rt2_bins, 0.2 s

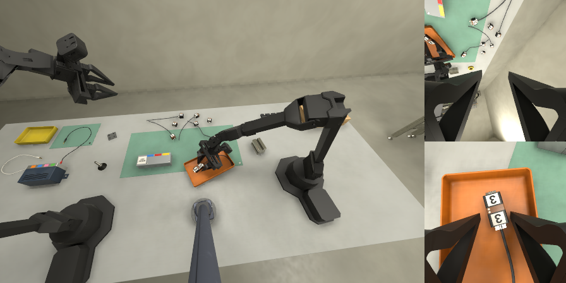R 201 -24 22, -14 47 -87, 96 27 0, 43. L 381 224 365, 40 -58 -71, 91 24 33, 38. Camera -90 -15 655, 55 -12 -83, -21 -98 0

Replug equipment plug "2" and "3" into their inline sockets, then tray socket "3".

0 128 129 135 126 130 128 91 128 128 128 128 128 128 109
